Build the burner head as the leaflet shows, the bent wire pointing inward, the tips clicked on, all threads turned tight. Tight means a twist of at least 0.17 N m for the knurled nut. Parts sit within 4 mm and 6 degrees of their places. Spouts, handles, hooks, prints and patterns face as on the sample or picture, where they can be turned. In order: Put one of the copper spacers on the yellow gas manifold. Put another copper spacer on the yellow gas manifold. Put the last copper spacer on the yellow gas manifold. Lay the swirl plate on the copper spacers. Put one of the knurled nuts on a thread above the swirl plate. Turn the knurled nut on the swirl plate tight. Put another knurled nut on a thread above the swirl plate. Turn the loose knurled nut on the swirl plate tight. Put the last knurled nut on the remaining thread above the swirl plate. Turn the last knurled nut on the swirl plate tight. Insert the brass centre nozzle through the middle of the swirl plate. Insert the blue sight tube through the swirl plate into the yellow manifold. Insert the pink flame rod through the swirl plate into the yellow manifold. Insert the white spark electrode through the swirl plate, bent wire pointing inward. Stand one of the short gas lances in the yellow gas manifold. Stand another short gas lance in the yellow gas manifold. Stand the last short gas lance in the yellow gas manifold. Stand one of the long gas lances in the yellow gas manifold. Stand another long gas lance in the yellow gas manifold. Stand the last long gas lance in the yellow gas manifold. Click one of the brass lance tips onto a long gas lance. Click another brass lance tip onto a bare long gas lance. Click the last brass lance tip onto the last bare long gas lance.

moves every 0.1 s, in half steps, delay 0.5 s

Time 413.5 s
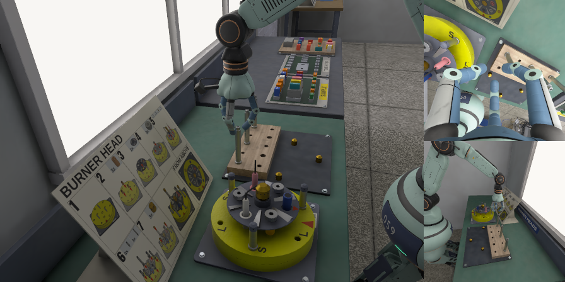C531 R518603445499600499537501593033t500476646i521512647m479512647e589501412

hold
hold
R500514500501502499500
R500530500
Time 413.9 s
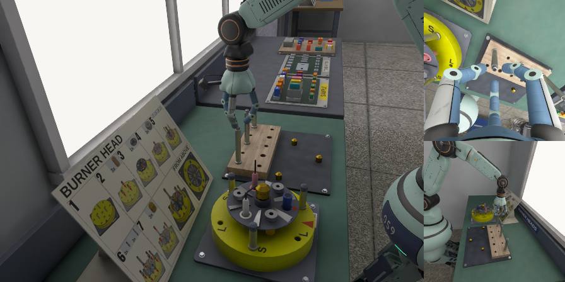C531 R519606452500600499537501593033t500476646i521512647m479512647e587502415

R500544500500500500500
R499550501
R500544500
R501530499
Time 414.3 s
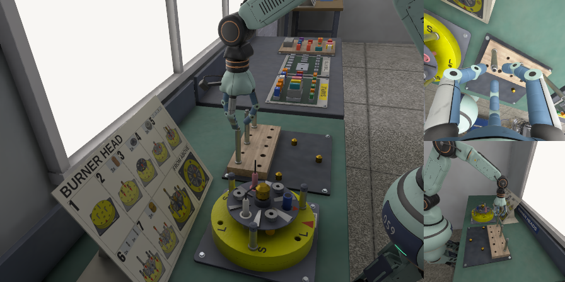C531 R519607452500600500537500593033t500476646i521512647m479512647e587503415

R500514500
hold
hold
Rt500505501i495497500m506497500
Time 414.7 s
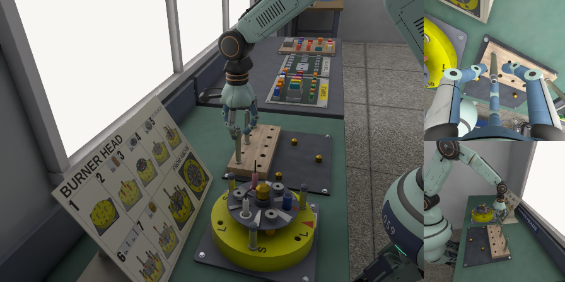C531 R519617452500600500537500593033t500476646i521512647m479512647e583506417

Rt500511501i490494500m510494500
Rt500507500i495497499m505497499
Rt500509496i488493494m512493494
Rt500503500i497498500m503498500
Rt500511496i488493494m513492494
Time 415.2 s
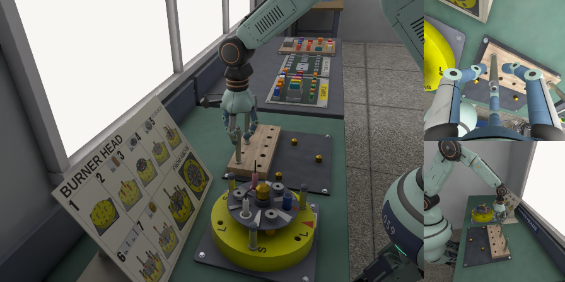C531 R519619452500600500537500593031t500476646i520512647m480512647e582506417

Rt500521489i476487484m524486483
Rt500528482i468482473m532481472
R500498500t500522486i474485480m526484479
R500484500t500519489i477487483m522486483
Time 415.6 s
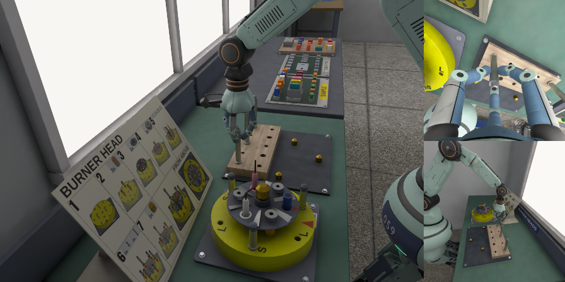C531 R519619452500600500537500593013t500485646i512507645m488507645e582506417

R500466500t500517490i479488485m520487485
R501452499t500516491i480489486m519487486
R501444499t500515491i481490487m519488487
R500426500m518488488
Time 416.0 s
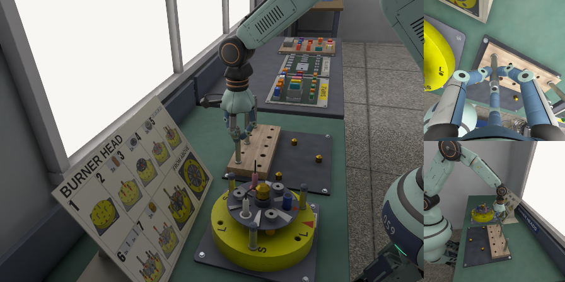C531 R519618452500600500537500593009t500487646i511506645m490507645e582506417

R501410499t500515492i481490488
R508404482
R515408461t500516491i480490487m519488487
R525432433
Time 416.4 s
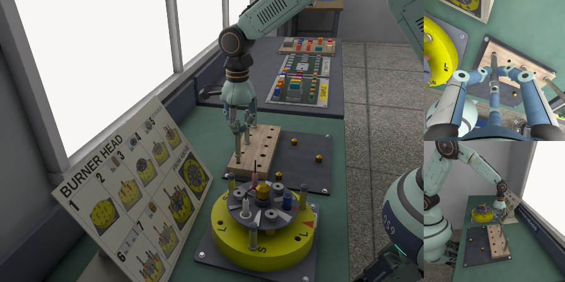C531 R519609452500600500537500593010t500487646i511506645m489507645e586503415

R531462410
R534484399
R533496398
R536498395
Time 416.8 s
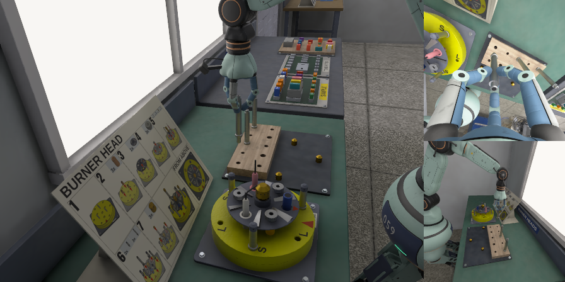C531 R521589448500600500537500593010t500487646i511506645m489507646e594497410

R536498398
R537498396
R536500398
R534500396
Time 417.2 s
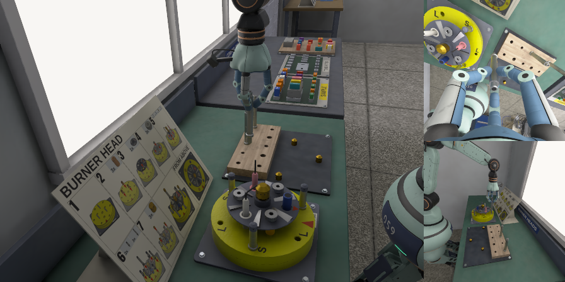C531 R527584427500600501537500593010t500487646i511506645m489507646e606491400

R534498396
R534500396
R534508399
R528532413
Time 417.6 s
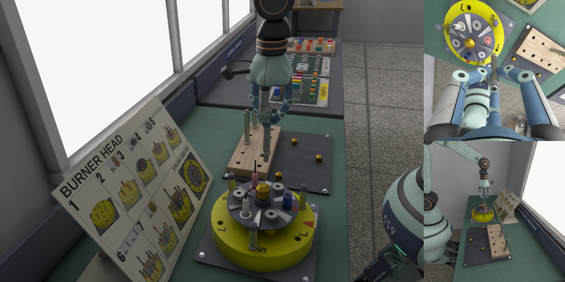C531 R535583404500600501537499593010t500487646i511506645m489507646e617488395

R522554430
R513572455
R505578479
R500564494
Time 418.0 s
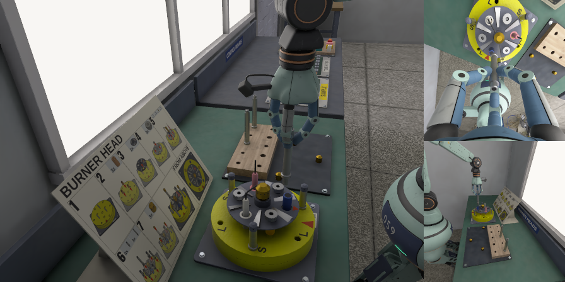C531 R543584382500600501537499593010t500487646i511506645m489507646e623487394

R500542500i481490487m518487487
R501520501
hold
hold
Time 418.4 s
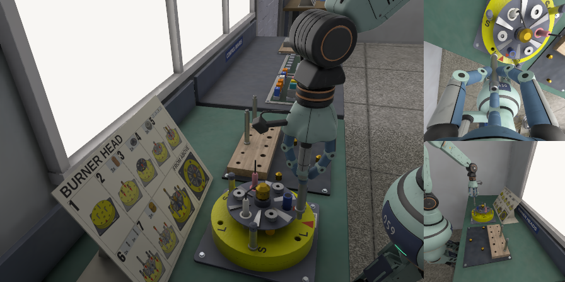C531 R546598371500600501537499593010t500487646i511506645m489507646e617488392

hold
R499504499499500501500
R499510499
R500514500
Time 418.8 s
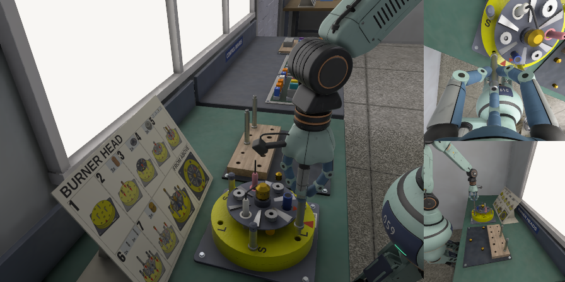C531 R546604371500600500537500593010t500487646i511506645m489506646e614489391

R500518500
R500520500
R500522500
R500524500
R501526501
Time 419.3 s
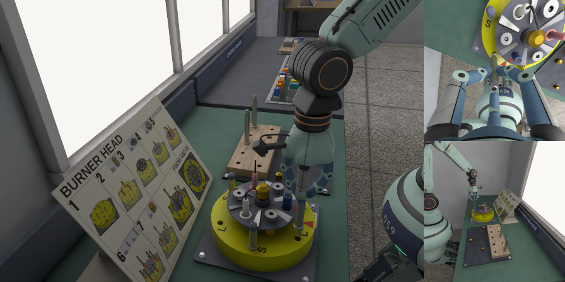C531 R546606371500600500537500593010t500487646i511506645m489506646e613489391

R500524500
R500518500
R500508500i480490487m519487486
R500502500t500517490i479490486m520486485
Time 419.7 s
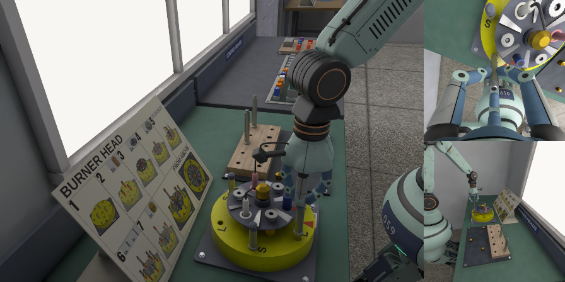C531 R546610371500600500537500593010t500487646i511506645m489506645e610490390

Rt500518489i478489485m521486484
hold
Rt500519489m522485483
Rt500520489i476488484m523485483
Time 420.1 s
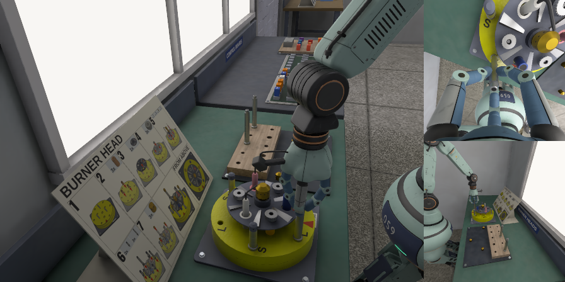C531 R546613371499600500537501593009t500487646i511506645m489506645e608491390

Rt500515492i481490488m518488487
Rt500505498i493496497m507496497
Rt500499500i501500500m499500500
Rt500497500i503502500m497501500
Rt500495500i504503500m496502500
Rt500491500i509505500m491505500
Ri508505501m491505501
Rm494504501
R500496500
R500484500
